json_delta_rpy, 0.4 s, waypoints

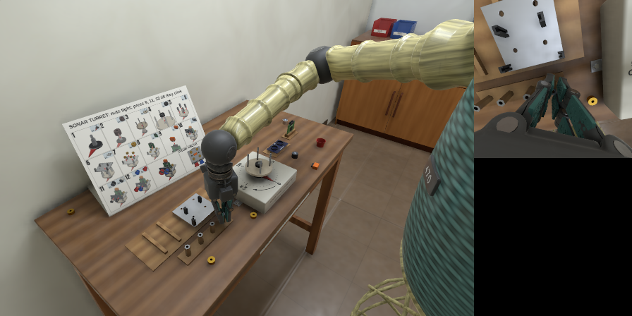R 578 -137 44, -1 0 -100, -72 -69 1, 8. Base. Camera 334 357 648, 30 -75 -59, -93 -37 0

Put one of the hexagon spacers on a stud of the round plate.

{"arm": {"position": {"x": 3.7, "y": 4.2, "z": 4.7}, "rotation": {"roll": 0.2, "pitch": -0.5, "yaw": 0.0}, "grip": 0.00}}
